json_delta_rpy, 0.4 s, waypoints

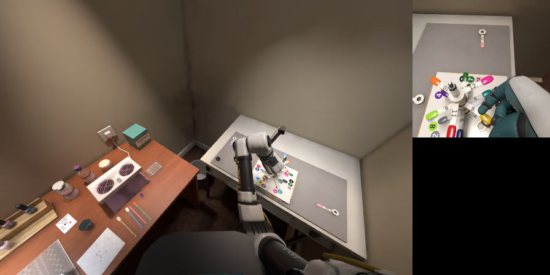R 453 -326 954, 55 -22 -81, -72 -62 -32, 24, tips 15 20 124, 15 74 126, 6 44 74, -10 40 66, -22 39 60. Base. Camera 76 -4 1516, 70 -1 -72, -2 -100 0

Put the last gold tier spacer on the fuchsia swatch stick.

{"arm": {"position": {"x": -20.6, "y": 8.2, "z": -82.4}, "rotation": {"roll": -7.9, "pitch": 10.7, "yaw": -12.2}, "grip": 0.26, "thumb": {"thumb_x": 0.1, "thumb_y": -0.4, "thumb_z": 0.3}, "index": {"index_x": 0.0, "index_y": 0.2, "index_z": 0.0}, "middle": {"middle_x": 0.1, "middle_y": 0.1, "middle_z": -0.6}, "ring": {"ring_x": 0.0, "ring_y": 0.0, "ring_z": 0.1}, "little": {"little_x": 0.2, "little_y": 0.0, "little_z": 0.1}}, "base": {"forward": -0.2, "left": 0.1, "turn_left": 0.0}}
